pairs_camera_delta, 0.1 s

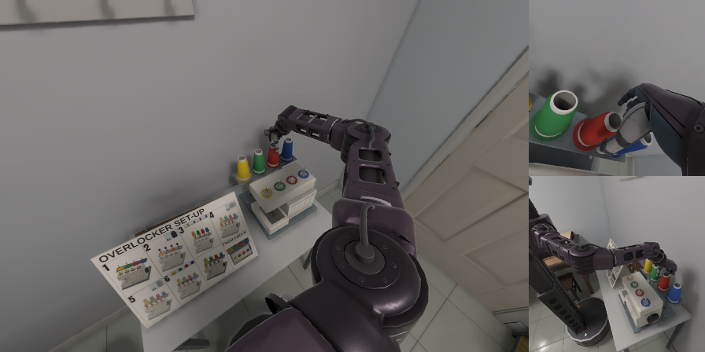R 39 -138 774, -2 68 73, -31 -70 65, 49, tips 13 -4 104, 13 78 103, 5 36 62, -9 33 55, -18 33 50. Base. Head -45 46. Camera 752, 0 -69 -72

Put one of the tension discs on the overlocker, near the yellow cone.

position x=-16 y=-21 z=-46 rotation rx=-0.1 ry=-2.4 rz=-3.2 grip=-15 thumb thumb_x=+0 thumb_y=+12 thumb_z=-12 index index_x=+1 index_y=-11 index_z=-12 middle middle_x=+0 middle_y=+0 middle_z=+0 ring ring_x=+0 ring_y=+0 ring_z=+0 little little_x=+0 little_y=+0 little_z=+0 | base forward=+0 left=+0 turn_left=+0.0 | head pan=+0.1 tilt=+0.0
